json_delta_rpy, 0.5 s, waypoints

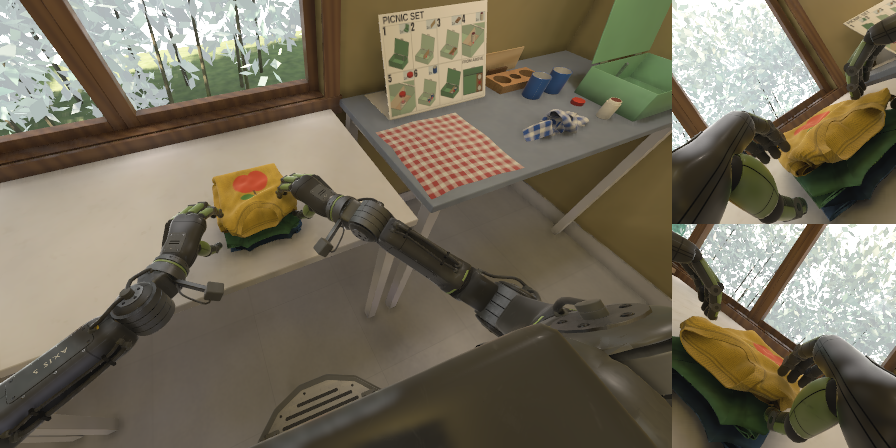R 537 -69 65, 54 39 -75, 66 36 66, 39, tips 16 22 124, 21 76 125, 4 76 125, -13 77 122, -28 79 109. L 522 102 65, 60 -32 -73, -70 23 -68, 54, tips 13 -7 125, 21 -77 125, 4 -76 125, -13 -77 122, -27 -79 109. Base. Head -20 52. Camera 91 -25 546, 58 -21 -79, -34 -94 0

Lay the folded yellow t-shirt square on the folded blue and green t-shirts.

{"right": {"position": {"x": -18.3, "y": -16.6, "z": -3.2}, "rotation": {"roll": -0.2, "pitch": 0.4, "yaw": 0.0}, "grip": 0.60, "thumb": {"thumb_x": -2.9, "thumb_y": -18.0, "thumb_z": 0.3}, "index": {"index_x": 0.0, "index_y": 0.2, "index_z": 0.0}, "middle": {"middle_x": 0.0, "middle_y": 0.2, "middle_z": 0.0}, "ring": {"ring_x": 0.0, "ring_y": -0.1, "ring_z": 0.0}, "little": {"little_x": 0.1, "little_y": 0.2, "little_z": 0.0}}, "left": {"position": {"x": -19.2, "y": 13.4, "z": 1.7}, "rotation": {"roll": 0.1, "pitch": -0.1, "yaw": 0.0}, "grip": 0.46, "thumb": {"thumb_x": 1.8, "thumb_y": -10.1, "thumb_z": -0.1}, "index": {"index_x": 0.0, "index_y": -0.1, "index_z": 0.2}, "middle": {"middle_x": 0.0, "middle_y": 0.1, "middle_z": 0.0}, "ring": {"ring_x": 0.0, "ring_y": 0.1, "ring_z": 0.0}, "little": {"little_x": -0.5, "little_y": 0.1, "little_z": 0.0}}, "base": {"forward": 0.0, "left": 0.1, "turn_left": 0.0}}
